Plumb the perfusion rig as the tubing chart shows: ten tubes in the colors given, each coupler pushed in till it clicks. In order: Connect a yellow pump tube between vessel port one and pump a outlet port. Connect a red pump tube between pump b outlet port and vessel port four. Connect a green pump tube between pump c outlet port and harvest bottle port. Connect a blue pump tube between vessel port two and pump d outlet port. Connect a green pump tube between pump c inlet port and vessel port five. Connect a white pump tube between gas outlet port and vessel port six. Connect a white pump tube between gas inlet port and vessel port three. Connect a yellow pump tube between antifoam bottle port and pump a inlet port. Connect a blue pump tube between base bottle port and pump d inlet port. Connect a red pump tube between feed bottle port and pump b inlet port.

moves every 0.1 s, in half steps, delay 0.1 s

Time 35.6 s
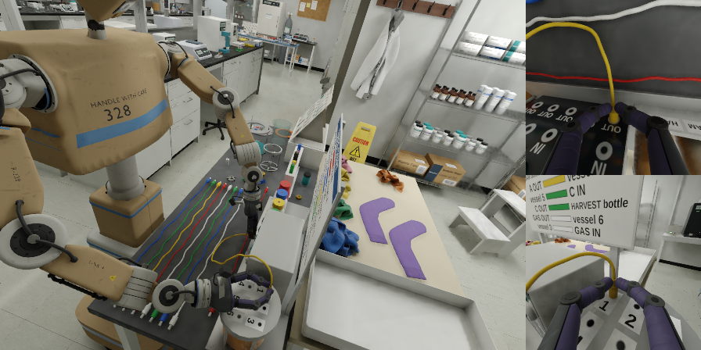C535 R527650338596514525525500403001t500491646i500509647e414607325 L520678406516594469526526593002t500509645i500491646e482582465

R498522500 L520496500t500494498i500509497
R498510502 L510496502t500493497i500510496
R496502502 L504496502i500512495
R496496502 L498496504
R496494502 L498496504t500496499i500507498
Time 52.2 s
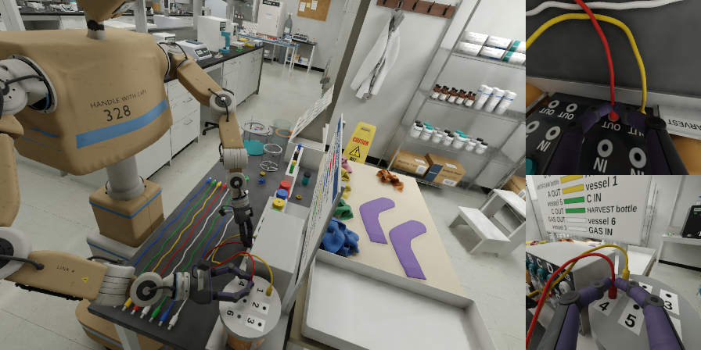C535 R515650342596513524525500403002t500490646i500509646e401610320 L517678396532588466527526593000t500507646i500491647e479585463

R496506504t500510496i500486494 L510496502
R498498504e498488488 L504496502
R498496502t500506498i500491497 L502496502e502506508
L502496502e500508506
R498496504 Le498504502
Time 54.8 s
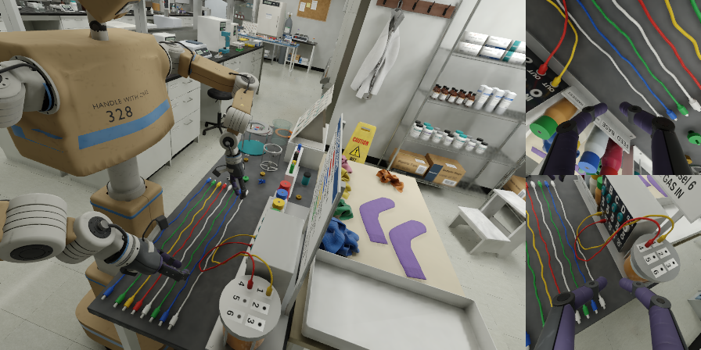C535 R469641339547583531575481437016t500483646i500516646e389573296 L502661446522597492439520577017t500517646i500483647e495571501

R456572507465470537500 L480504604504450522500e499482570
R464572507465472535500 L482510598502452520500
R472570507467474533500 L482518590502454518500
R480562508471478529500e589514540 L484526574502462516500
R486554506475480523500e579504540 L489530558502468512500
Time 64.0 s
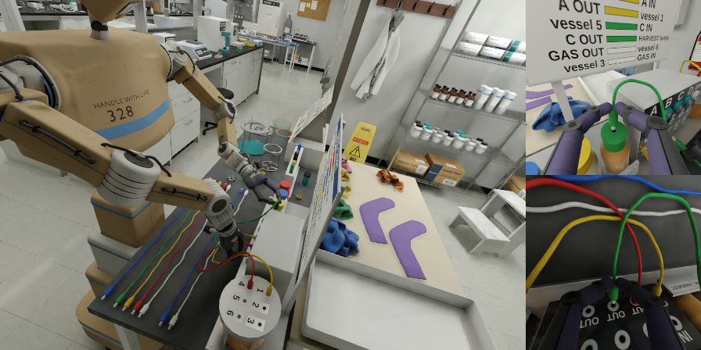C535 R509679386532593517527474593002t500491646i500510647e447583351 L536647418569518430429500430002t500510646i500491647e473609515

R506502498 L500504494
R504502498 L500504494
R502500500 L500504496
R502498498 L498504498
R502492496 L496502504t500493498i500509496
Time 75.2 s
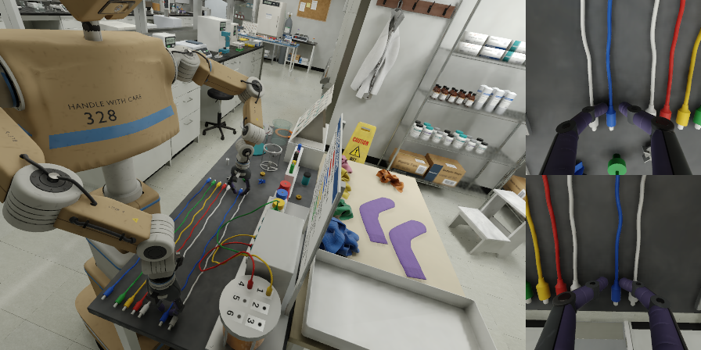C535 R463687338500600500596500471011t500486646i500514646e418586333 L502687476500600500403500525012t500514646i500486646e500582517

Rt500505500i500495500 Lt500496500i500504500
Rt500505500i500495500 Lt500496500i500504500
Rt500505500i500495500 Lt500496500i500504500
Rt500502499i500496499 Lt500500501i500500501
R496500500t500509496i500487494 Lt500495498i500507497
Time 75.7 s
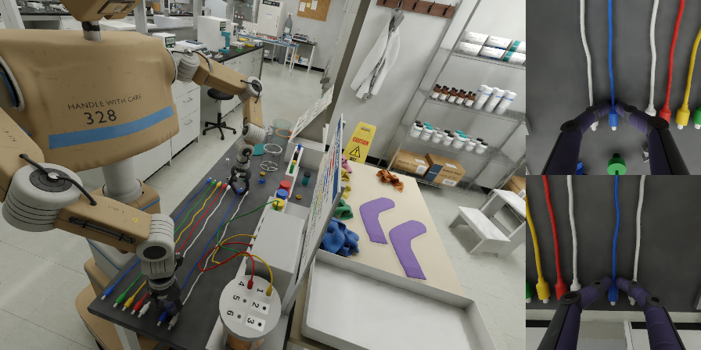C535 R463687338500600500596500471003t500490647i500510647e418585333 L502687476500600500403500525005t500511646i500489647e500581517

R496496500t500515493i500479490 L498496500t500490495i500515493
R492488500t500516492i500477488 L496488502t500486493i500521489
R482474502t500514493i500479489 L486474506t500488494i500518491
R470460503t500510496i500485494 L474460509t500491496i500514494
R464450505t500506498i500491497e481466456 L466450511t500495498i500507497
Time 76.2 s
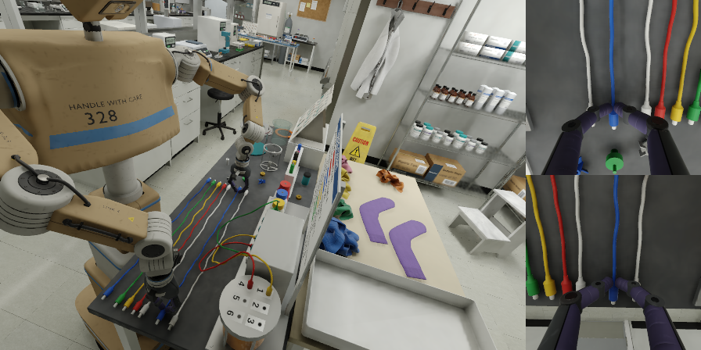C535 R460683339501600500596499471001t500491646i500510646e416583327 L499683477500600500403500525001t500509645i500491646e499579520

R462448505 L464448511t500496499i500506498
R474452503 L476452509
R488458502 L490458504
R496460502 L496460496502502500500t500495498i500507497
R504458502502504500500 L496452486500506498500
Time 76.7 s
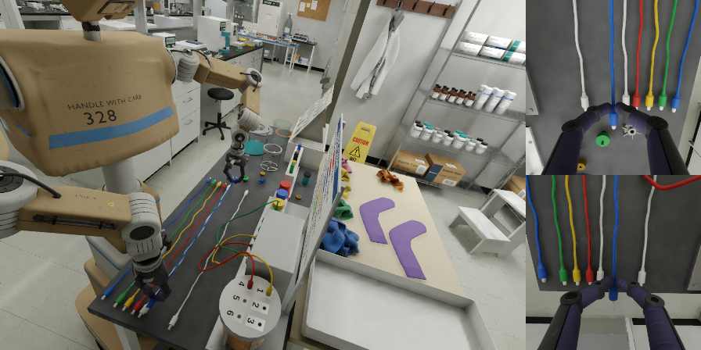C535 R455671340501600500596499471002t500491646i500510647e412576320 L495671478500600500403500526002t500510646i500491646e498574524

R516442502510512490500 L495432466498518496500e519476476
R530422501516520480500 L495410446498532494500e533462457
R542418495521526474500 L498410426498540492500e545446433
R554424491523528472500 L500420412496542492500e546434413
R562430491525530471500t500507497i500489495 L502434402496544492500e540428395
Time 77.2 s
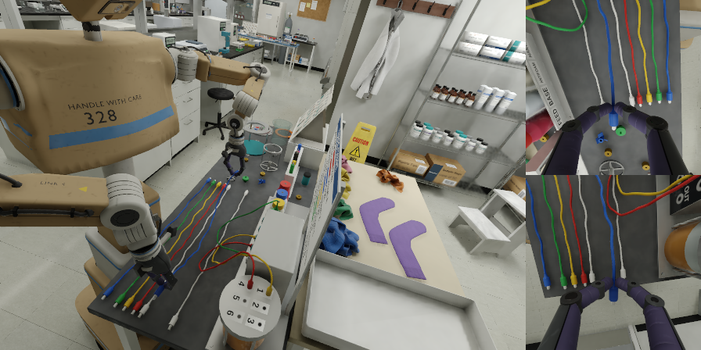C535 R465653340519598512588489453002t500491646i500510647e405569312 L495651463506600496414507551002t500510646i500491646e506563511

R566434489525530471500t500508497i500488495 L504448396496544492500e528432387
R568438485523530470500t500508496i500487494 L506462388496544492500e518450390
R570442485523530470500 L506476386496544492500e508472394
R572446484523530468500 L506490384496544492500
R574448484525530469500t500510496i500485494 L507500382494544490500
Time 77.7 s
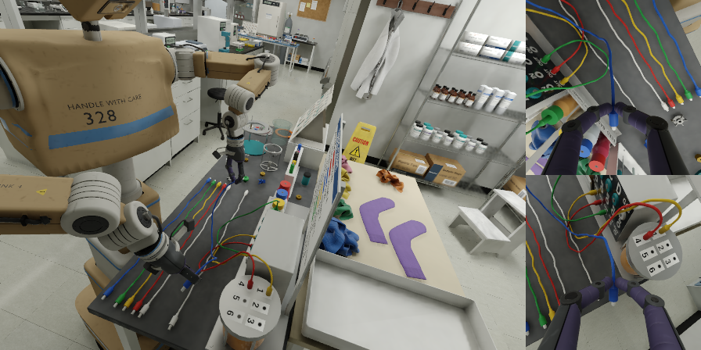C535 R485638336547585523568481429001t500491646i500509647e399569308 L497643433510599490442514580002t500510646i500491646e511552483

R576452482525530469500t500511495i500483492 L508512384494544490500
R580454484523530468500t500513494i500481491 L508522384492546492500
R582458486523530468500i500480490 L510534390492544492500
R584464486523532470500t500515493i500478489 L510546396494544490500
R584478486523530470500t500515492i500477488e525534529 L510556404494544490500
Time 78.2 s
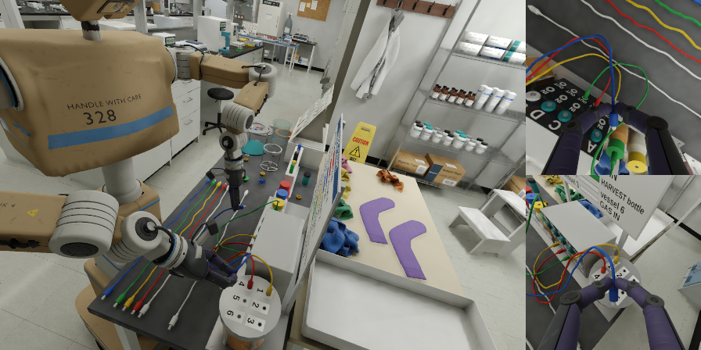C535 R507626331574564522540485410001t500492646i500509647e400576310 L500651403512598482479521596002t500510646i500491646e507558462

R582494488521530470500e531548539 L510562410494542492500
R570522493521528470500e527570551 L512568420492540492500
R554548499519526472500t500513494i500481491 L511568434492538492500
R536558503517524476500t500508496i500487494 L509566450494534492500
R520556508512520480500t500506498i500491497 L509560464496526492500
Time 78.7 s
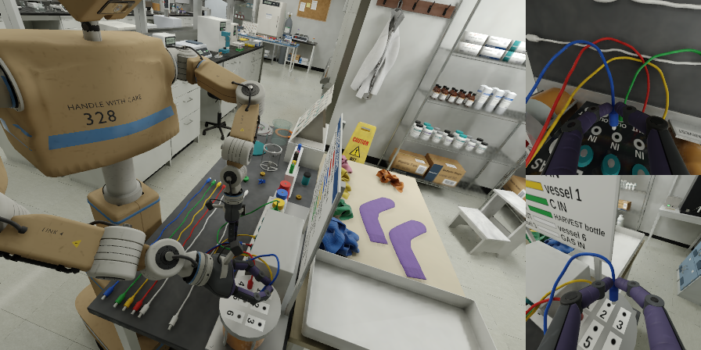C535 R525633328590541512515496401001t500492646i500509647e406591322 L503668382510596474515525596002t500510646i500491646e499570447

R510548508508514486500 L507552474496520494500
R506538508506510490500 L504542484496514496500
R504524506 L504530492
R502516506 L502520496
R500508504 L500510500
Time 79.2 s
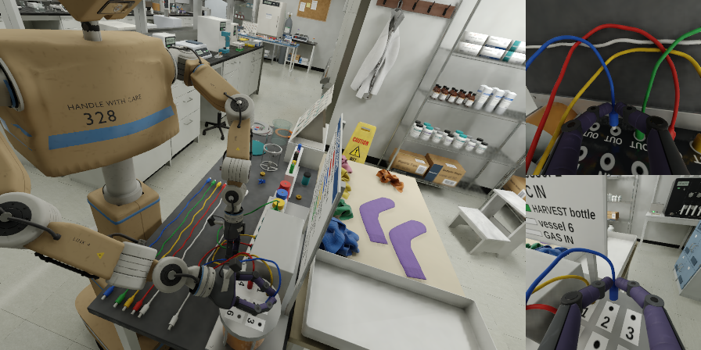C535 R528642329594534507507500400001t500492646i500510647e408598330 L504678377510595471526526593002t500510646i500491646e493578442

L498504502
R498498504
hold
hold
R496496502
hold
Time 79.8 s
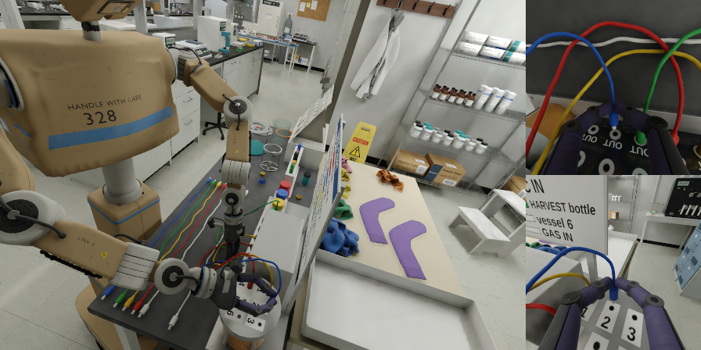C535 R528643329594534507507500400001t500492646i500510647e409598331 L504679377510595471526526593002t500510646i500491646e493579442

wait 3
R496494506 L500498504
hold
L498496504
R496496502 L498496504500502500500
hold
hold
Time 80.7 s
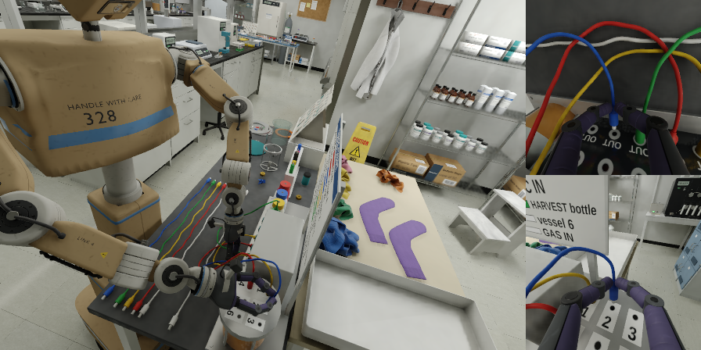C535 R528643329594534507507500400001t500492646i500510647e409598331 L505679377510595471526526593002t500510646i500491646e493579443

R490502504 L506494500
R486510506 L514490500
R490512504 L514494500
R496508504 L508498500
R500504504 L504502498
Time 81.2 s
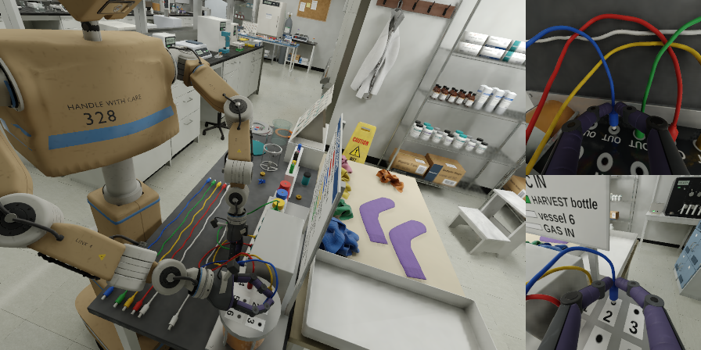C535 R527645330594534507507500400001t500492646i500510647e408600332 L507679377510595471526526593002t500510646i500491646e492579442

R502504504 L504502498
R500504502 L506502500
R498502502 L504498500
R492502502 L502494502
R488500502 L502488502
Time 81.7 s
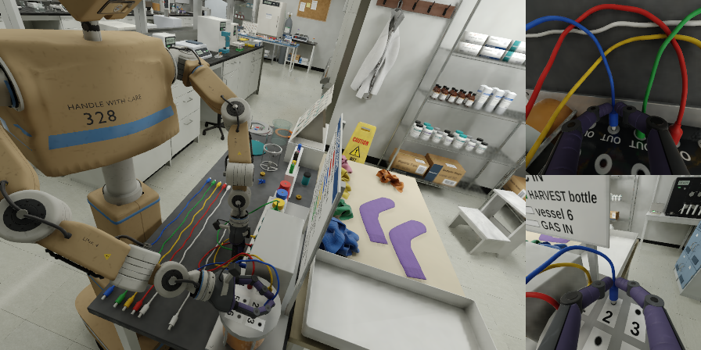C535 R528647330594534507508500400001t500492646i500510647e410599334 L509680376509595471527526593002t500510646i500491646e491580441

R484502500 L504486504
R484502500 L504488504
R484502498
R486502500 L502494502
R488502502
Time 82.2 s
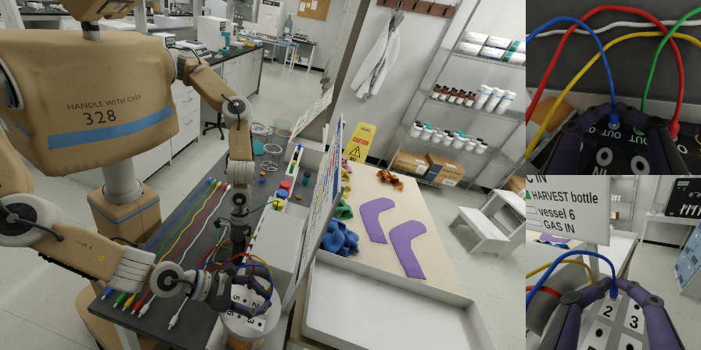C535 R525647329594533507507500400001t500492646i500510647e407601331 L509678377509595471527526593002t500510646i500491646e492579441

hold
hold
hold
R496502502
hold
R496504502 L504496502
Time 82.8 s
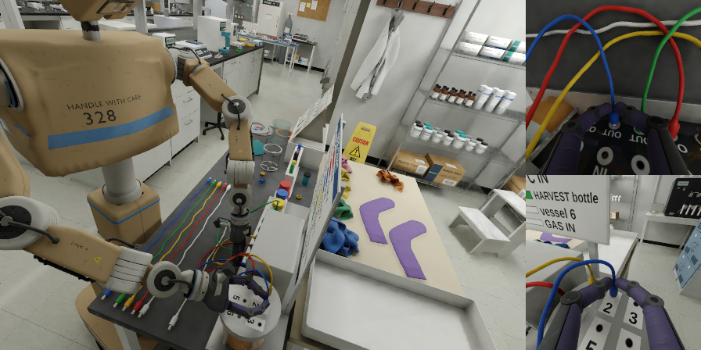C535 R524647329594533507507500400001t500492646i500510647e406601331 L509678376509595471527526593002t500510646i500491646e492579441

R498510500 L508496502
R498516500 L514498500
R496522500 L520498498
R494528500 L524496499
R494532500 L528494497
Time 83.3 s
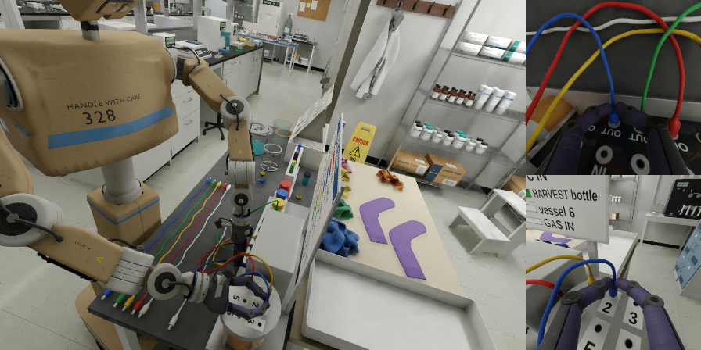C535 R525648329594532507508500400001t500492646i500510647e408601333 L510678376509595471527526593002t500510646i500491646e491580440

R494536500 L532496497
R496540500t500507497i500489495 L530498497
R496534498 L530496497
R496534498 L532496497
R496528500 L526496499
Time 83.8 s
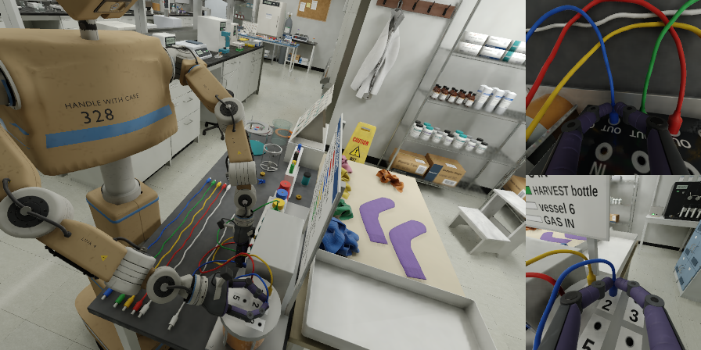C535 R524649329595531507508500400001t500492646i500509647e411601337 L512678376508595471527526593002t500510646i500491646e488581438

R496518500 L516496500t500494497i500509496
R496508502 L508496502t500493497i500510496
R496500502 L500496504
R496498502 L498494504t500495498i500507497
L498494504
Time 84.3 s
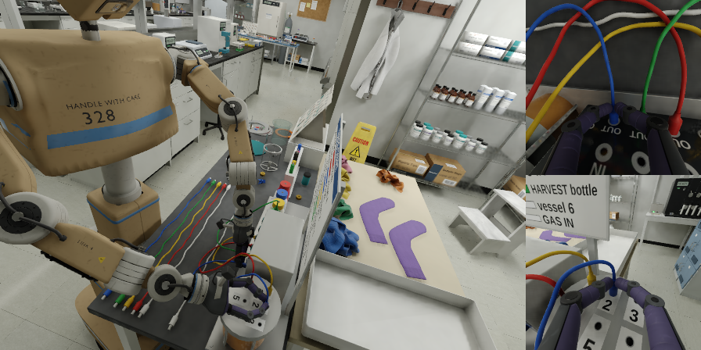C535 R525649329594534507508500400001t500492646i500510647e408601333 L511678376509595471527526593002t500509646i500491646e491580440

R496498504
hold
hold
R496496502t500505498i500491497 L498496504t500496498i500506498
Rt500499499i500497498 Lt500501499i500501499
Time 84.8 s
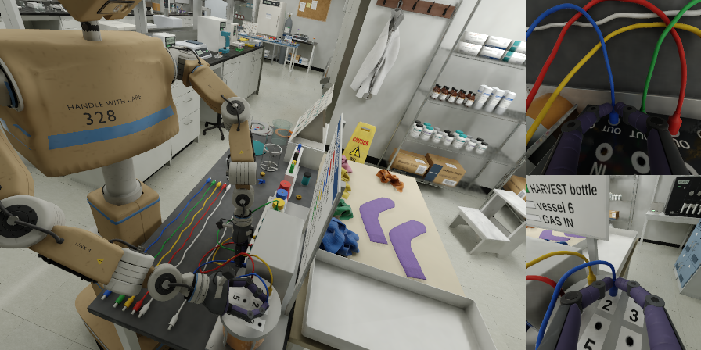C535 R524649329594534507507500400001t500492646i500510647e407602332 L511678376510595471527526593002t500510646i500491646e491580441

R496494502t500493500i500504499 L496498504t500505500i500495500
Rt500492500i500506500 L494496504t500507501i500493501
R494492504t500493500i500507500 L494494506t500507501i500493501
R488490504t500497500e496494488 L494488510t500503501
R472488501498498502500i500502500e479496472 L496472520500496504500t500501500i500498500e522476516
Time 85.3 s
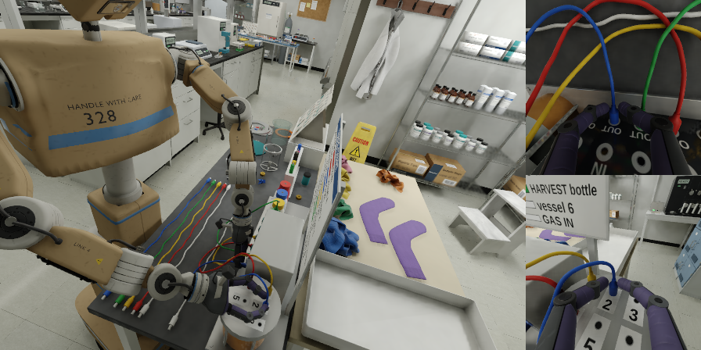C535 R524649329594534507507500400015t500483646i500515646e405601330 L511678376510595471527526593016t500517646i500484646e493579442

R456486501496494504500e461498457 L495456534500492510500e537462533
R436486505490486512500e447488441 L493446560498482520500e553458563
R420488510484478520500e445472435 L490442582497472530500
R410488514479472526500e449458435 L488444602499466536500
R406494516477470528500e457452443 L482454610503464538500
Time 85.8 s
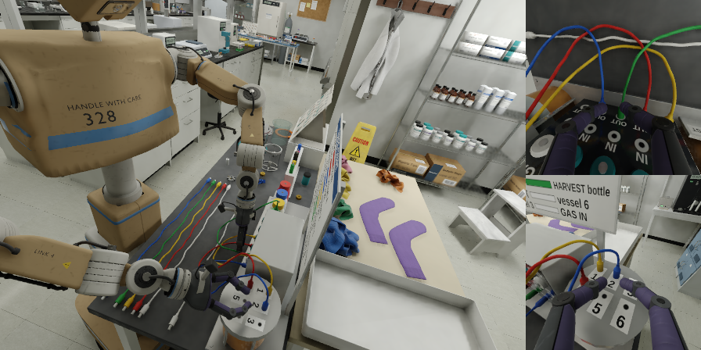C535 R509646330589544513518492402017t500483646i500517646e391597315 L509666390500595470507530595017t500517646i500483646e506568461

R406498516477468530500 L478464616507464536500
R408504518477468530500 L474470613509464532500
R408506518477468530500 L468476613511464528500
R406506520477468532500 L464482615513462524500
R408508522477468532500 L460488615518462522500
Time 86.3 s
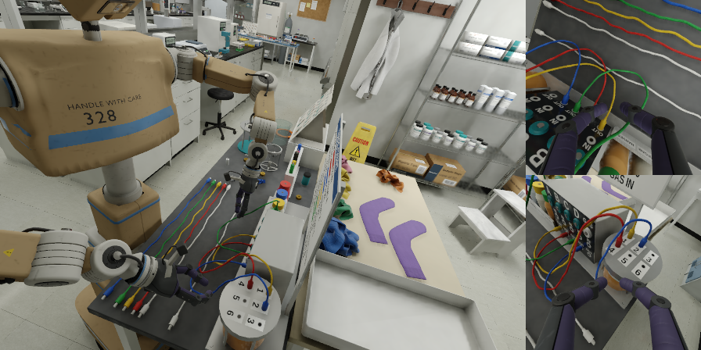C535 R484648335569568523547481414017t500483646i500517646e382586305 L502658419483595473468521593017t500517646i500483646e511566489

R408512522477468532500e502458484 L456492615518462518500
R410514522477468530500 L454496611520462514500e486494578
R410516522475468531500 L452500611520462510500e482492574
R412518522475470531500 L448504607520460504500
R412522522477468532500 L446508607522460502500
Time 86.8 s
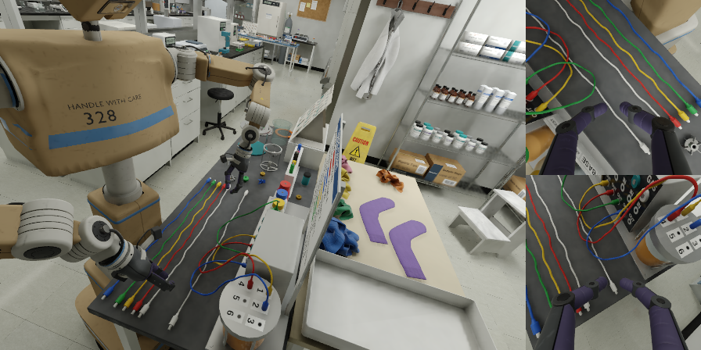C535 R460653340542588521574481435017t500483646i500517646e383578302 L491657448479596481436502577017t500517646i500483646e506564512

R414526522477470532500 L444512603522460498500
R418528522477470530500 L444518597522460494500
R426534522477472528500 L444522589520460490500
R432538521479474526500e552496523 L446526583518460488500
R446538517483476524500e553492525 L453528567514466486500
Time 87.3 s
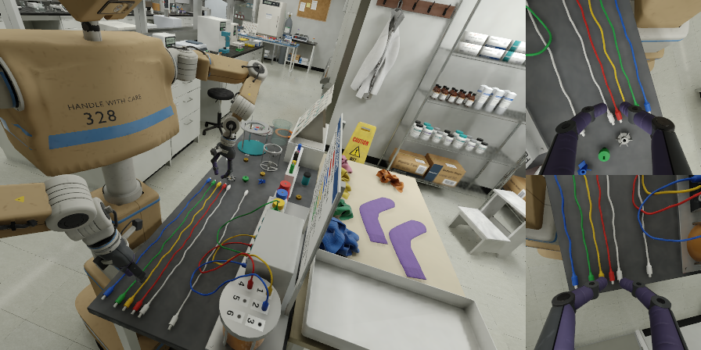C535 R438661346514599510591491459017t500483646i500517646e392577305 L477662474489599492412494548017t500517646i500483646e499568525

R458538511486480520500e551494527 L459532555512470486500
R472536507490488514500e540500523 L471532539508480490500
R482530504494492508500e524506517 L479530526506486492500
R488522502e512510512 L486524516
R492516502 L492516506
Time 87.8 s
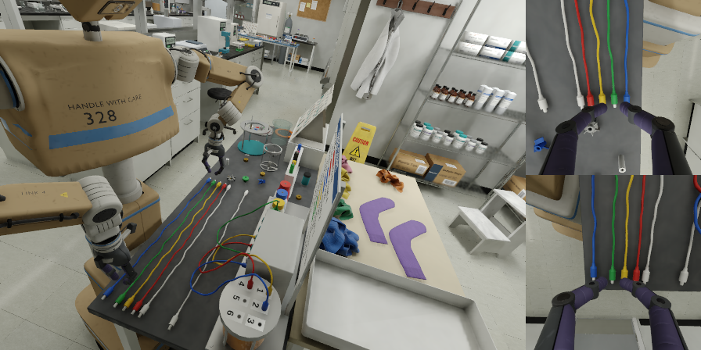C535 R430671348500600501596500473017t500483646i500517646e400577310 L469671486499600500404499528017t500517646i500483646e497574526

R496510502500500500500 L496510502500498498500
L498504500
R498500500 L498500500500500500500
L498498500
hold
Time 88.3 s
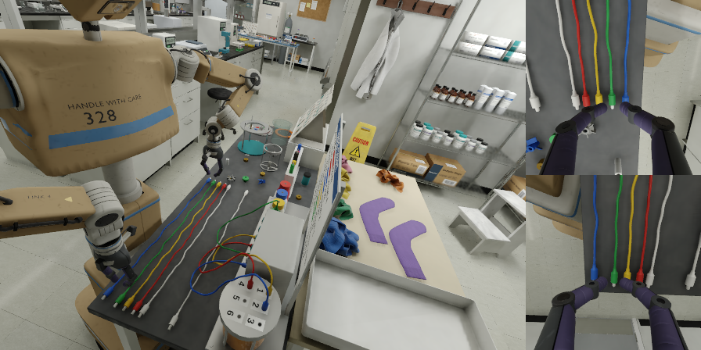C535 R429673348500600500596500473017t500483646i500517646e400578311 L469673487500600500404500527017t500517646i500483646e497575526

hold
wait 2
R498498496 L496498498
hold
hold
R498498500 L498498498
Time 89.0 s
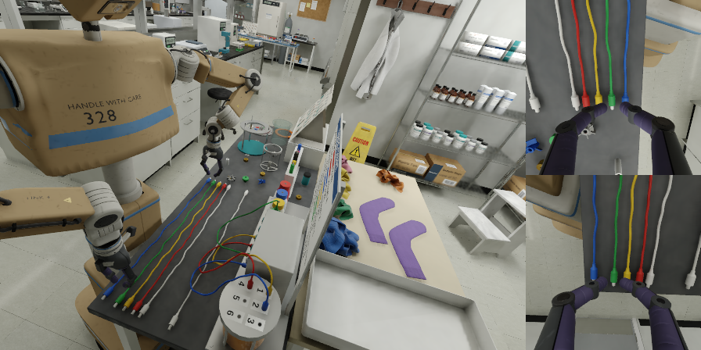C535 R429673347500600500596500473017t500483646i500517646e400578310 L468673486500600500404500528017t500517646i500483646e497575526

hold
R498500500
R498504500 L498504498
R496512502500502500500 L496510496
R496522502 L496522494500498500500
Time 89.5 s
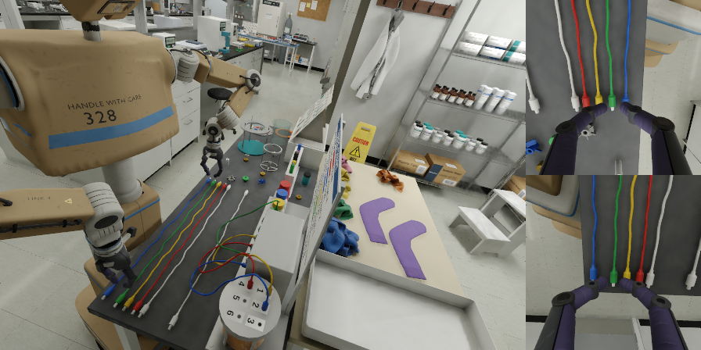C535 R429674348500600500596500472017t500483646i500517646e400579311 L468674486500600500404500527017t500517646i500483646e497576525

R496532502500504500500 L498530496
R498538500 L498536496500498498500
R498536502500502500500 L496536498500498498500
R498528500 L496530500
R496522500 L498522500
